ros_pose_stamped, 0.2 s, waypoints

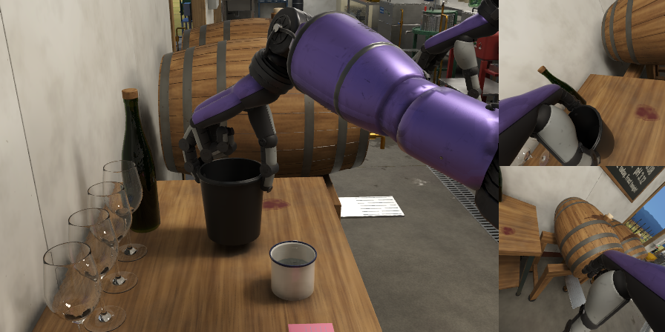R 660 67 1121, 0 0 -100, 100 0 0, 168, tips 26 -18 216, 37 182 218, 7 183 219, -22 184 213, -49 181 180. L 797 742 1063, 0 0 -100, -95 -30 0, 129, tips 27 -11 218, 41 -172 222, 11 -160 219, -17 -72 99, -38 -72 90. Camera 85 1420 1482, 65 -66 -38, -72 -70 -2
right_pose: {position: {x: 0.6597, y: 0.0669, z: 1.1206}, orientation: {x: 0.707, y: 0.707, z: 0.000, w: 0.001}}
right_gripper: {position: 0.1680}
right_thumb: {thumb_x: 0.0262, thumb_y: -0.0185, thumb_z: 0.2162}
right_index: {index_x: 0.0369, index_y: 0.1823, index_z: 0.2183}
right_middle: {middle_x: 0.0069, middle_y: 0.1831, middle_z: 0.2193}
right_ring: {ring_x: -0.0219, ring_y: 0.1838, ring_z: 0.2128}
right_little: {little_x: -0.0491, little_y: 0.1807, little_z: 0.1800}
left_pose: {position: {x: 0.7966, y: 0.7421, z: 1.0631}, orientation: {x: -0.806, y: 0.592, z: -0.001, w: 0.000}}
left_gripper: {position: 0.1293}
left_thumb: {thumb_x: 0.0274, thumb_y: -0.0105, thumb_z: 0.2180}
left_index: {index_x: 0.0413, index_y: -0.1715, index_z: 0.2218}
left_middle: {middle_x: 0.0106, middle_y: -0.1604, middle_z: 0.2193}
left_ring: {ring_x: -0.0174, ring_y: -0.0718, ring_z: 0.0993}
left_little: {little_x: -0.0380, little_y: -0.0723, little_z: 0.0901}

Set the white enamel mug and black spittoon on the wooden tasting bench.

right_pose: {position: {x: 0.6598, y: 0.0670, z: 1.1207}, orientation: {x: 0.707, y: 0.707, z: 0.000, w: 0.001}}
left_pose: {position: {x: 0.7965, y: 0.7422, z: 1.0659}, orientation: {x: -0.806, y: 0.592, z: 0.000, w: 0.001}}
left_gripper: {position: 0.1136}
left_thumb: {thumb_x: 0.0275, thumb_y: -0.0336, thumb_z: 0.2176}
left_index: {index_x: 0.0409, index_y: -0.1667, index_z: 0.2230}
left_middle: {middle_x: 0.0107, middle_y: -0.1421, middle_z: 0.2174}
left_ring: {ring_x: -0.0174, ring_y: -0.0748, ring_z: 0.0983}
left_little: {little_x: -0.0376, little_y: -0.0726, little_z: 0.0891}
